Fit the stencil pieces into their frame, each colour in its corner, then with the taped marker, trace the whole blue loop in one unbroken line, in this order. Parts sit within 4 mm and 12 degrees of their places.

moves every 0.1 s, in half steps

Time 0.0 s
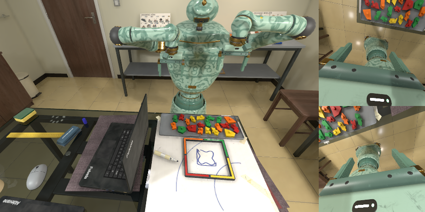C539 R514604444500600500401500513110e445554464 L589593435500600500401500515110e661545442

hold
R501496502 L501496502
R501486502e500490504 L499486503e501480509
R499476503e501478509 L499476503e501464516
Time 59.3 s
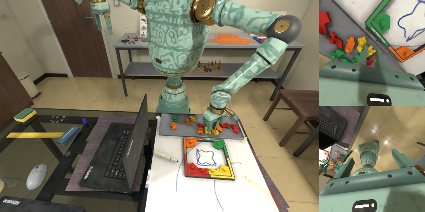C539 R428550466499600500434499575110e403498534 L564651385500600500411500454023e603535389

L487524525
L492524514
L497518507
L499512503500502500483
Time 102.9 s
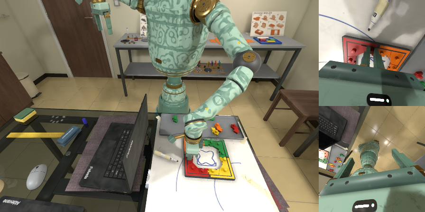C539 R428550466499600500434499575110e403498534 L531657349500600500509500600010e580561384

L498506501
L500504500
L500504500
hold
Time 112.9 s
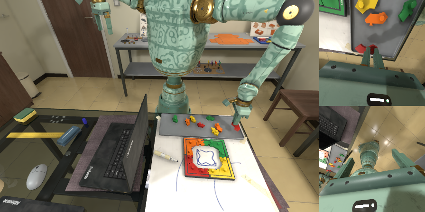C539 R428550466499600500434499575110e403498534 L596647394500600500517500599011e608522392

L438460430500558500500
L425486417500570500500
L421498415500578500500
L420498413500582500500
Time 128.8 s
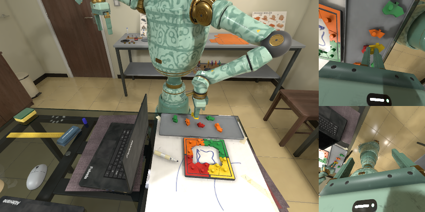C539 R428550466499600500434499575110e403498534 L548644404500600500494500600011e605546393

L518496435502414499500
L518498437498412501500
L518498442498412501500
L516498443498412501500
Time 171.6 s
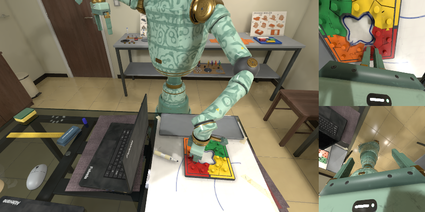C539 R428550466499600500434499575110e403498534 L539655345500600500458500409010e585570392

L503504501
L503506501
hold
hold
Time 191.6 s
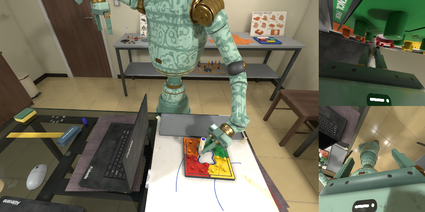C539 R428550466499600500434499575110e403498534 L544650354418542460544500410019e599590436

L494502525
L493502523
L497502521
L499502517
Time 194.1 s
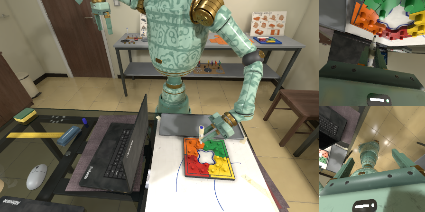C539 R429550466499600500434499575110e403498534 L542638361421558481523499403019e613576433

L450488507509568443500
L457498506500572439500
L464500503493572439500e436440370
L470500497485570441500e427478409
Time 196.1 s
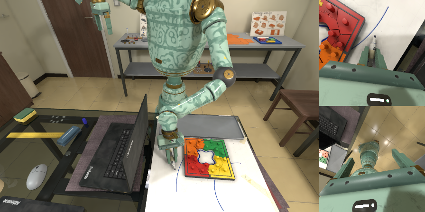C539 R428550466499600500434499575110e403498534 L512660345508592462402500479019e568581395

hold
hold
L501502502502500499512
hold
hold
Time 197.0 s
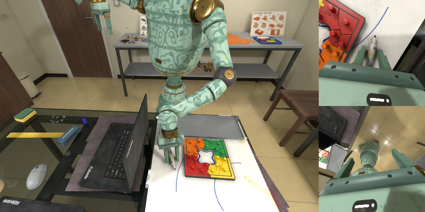C539 R428550466500600500434499575110e403498534 L513658345509592462402501479045e568581395

L509438506
L518416515
L539416530e568452481
L558424544
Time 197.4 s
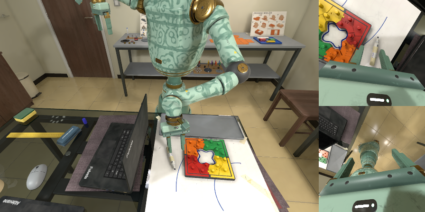C539 R428550466500600500434500575110e403498534 L518642350508592462402500479045e578574392

L560428559
L549432568
L532442579
L515454582
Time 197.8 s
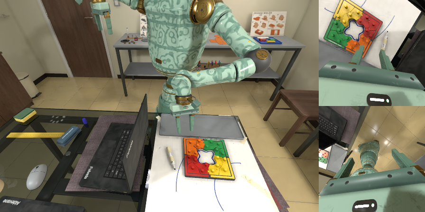C539 R428550466500600500434499575110e403498534 L527628365508592462402500479045e592562391

L509468567
L506480543
L502490522
hold
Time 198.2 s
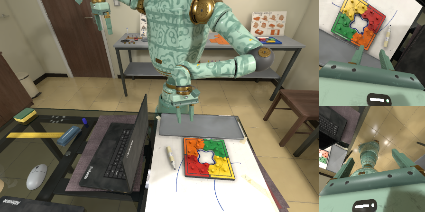C539 R428550466499600500434499575110e403498534 L528624373508592462402500479045e594560391

hold
hold
hold
hold
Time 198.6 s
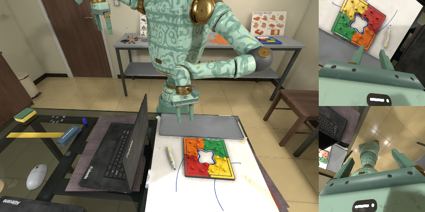C539 R428550466499600500434499575110e403498534 L528624373509592462402500479045e594560391

hold
hold
hold
hold
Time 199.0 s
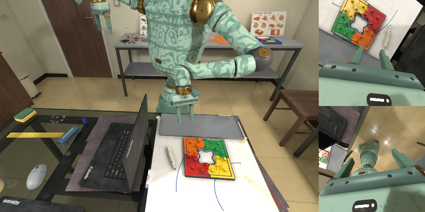C539 R428550466499600500434499575110e403498534 L528624373509592462402500479045e594560391

done
